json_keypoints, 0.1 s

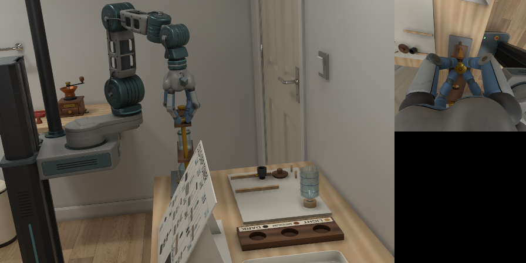R 388 -216 291, 0 1 -100, -72 69 0, 22, tips 0 -20 157, 21 0 157, 0 21 157, -20 0 157. Base. Camera 177 -1686 692, 16 94 -29, 98 -20 -8
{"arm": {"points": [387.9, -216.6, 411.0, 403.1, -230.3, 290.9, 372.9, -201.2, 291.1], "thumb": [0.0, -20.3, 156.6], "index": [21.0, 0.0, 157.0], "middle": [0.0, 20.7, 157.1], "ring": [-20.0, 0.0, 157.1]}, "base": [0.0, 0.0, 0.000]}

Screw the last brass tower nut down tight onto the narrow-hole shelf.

{"arm": {"points": [387.9, -216.5, 412.4, 397.9, -225.2, 292.3, 378.2, -206.3, 292.5], "thumb": [0.0, -9.3, 150.8], "index": [3.6, -1.0, 147.5], "middle": [0.0, 3.0, 147.8], "ring": [-2.5, -1.0, 147.6]}, "base": [-0.1, 0.0, 0.000]}
